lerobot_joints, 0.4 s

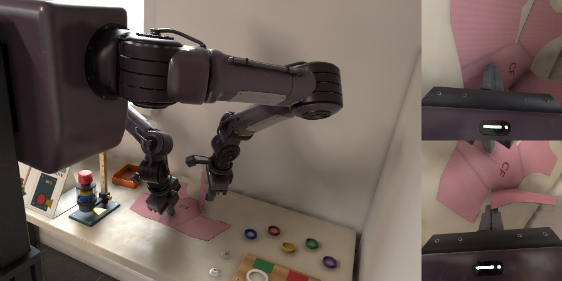R joints 85 48 -121 105 -38 -12 -170, 461 -159 85, 20 24 -95, 74 60 31, 1. L joints 65 2 -115 85 -56 -49 78, 406 -50 15, 45 -1 -89, 89 -1 45, 0. Torso joints 756. Base. Camera -348 -552 641, 83 42 -38, 48 -87 9
{"right_j1.pos": 85.3, "right_j2.pos": 48.3, "right_j3.pos": -120.9, "right_j4.pos": 104.7, "right_j5.pos": -38.1, "right_j6.pos": -12.0, "right_j7.pos": -169.5, "right_grip.pos": 1, "left_j1.pos": 64.8, "left_j2.pos": 2.1, "left_j3.pos": -114.6, "left_j4.pos": 84.6, "left_j5.pos": -56.4, "left_j6.pos": -49.0, "left_j7.pos": 78.0, "left_grip.pos": 0, "t1.pos": 755.9, "forward.pos": 0.0, "left.pos": 0.0, "turn_left.pos": 0.0}

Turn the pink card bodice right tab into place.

{"right_j1.pos": 79.4, "right_j2.pos": 51.4, "right_j3.pos": -113.9, "right_j4.pos": 105.3, "right_j5.pos": -40.7, "right_j6.pos": -13.8, "right_j7.pos": -137.2, "right_grip.pos": 0, "left_j1.pos": 64.4, "left_j2.pos": 1.9, "left_j3.pos": -115.4, "left_j4.pos": 83.3, "left_j5.pos": -54.8, "left_j6.pos": -48.1, "left_j7.pos": 76.9, "left_grip.pos": 0, "t1.pos": 755.0, "forward.pos": 0.1, "left.pos": 0.0, "turn_left.pos": 0.0}
